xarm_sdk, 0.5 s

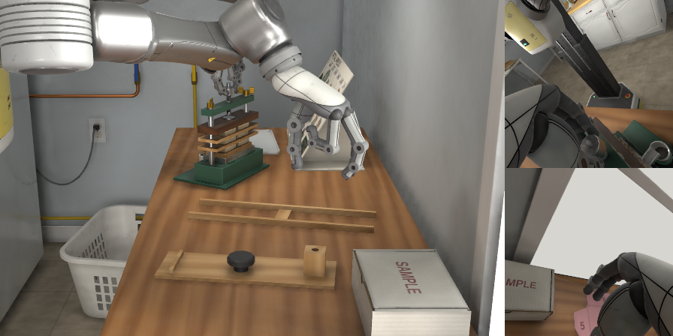R 703 -296 302, 0 0 -100, 86 -51 0, 66, tips 12 10 134, 26 92 136, 7 92 135, -11 44 71. L 548 558 236, 0 -1 -100, 73 69 -1, 21, tips 15 -31 134, 25 -69 135, 7 -68 135, -11 -47 60. Base. Camera 584 -1365 639, 1 95 -31, 100 -1 0
right.set_servo_cartesian([703.1, -296.1, 301.6, 180.0, 0.0, 59.5])
right.set_gripper_position(542)
right.move_thumb(11.9, 9.7, 134.0)
right.move_index(25.6, 91.8, 135.7)
right.move_middle(6.9, 92.2, 135.1)
right.move_ring(-10.8, 43.6, 71.4)
left.set_servo_cartesian([547.8, 557.8, 235.8, -179.4, 0.4, 133.3])
left.set_gripper_position(176)
left.move_thumb(15.3, -30.7, 134.0)
left.move_index(25.2, -69.1, 135.3)
left.move_middle(6.8, -67.5, 135.1)
left.move_ring(-10.8, -46.8, 60.3)
base.move(0.0, 0.0, 0.0)

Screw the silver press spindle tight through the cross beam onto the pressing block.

right.set_servo_cartesian([702.9, -296.3, 301.6, 180.0, 0.0, 59.4])
right.move_thumb(11.8, 10.0, 133.9)
right.move_middle(6.9, 92.3, 135.1)
right.move_ring(-10.8, 43.9, 71.0)
left.set_servo_cartesian([546.1, 560.2, 235.8, -179.9, -0.1, 146.8])
left.set_gripper_position(189)
left.move_thumb(15.3, -29.6, 134.0)
left.move_index(24.8, -70.0, 135.4)
left.move_middle(6.8, -68.5, 135.2)
left.move_ring(-10.8, -46.1, 60.7)
base.move(0.2, 0.1, 0.0)
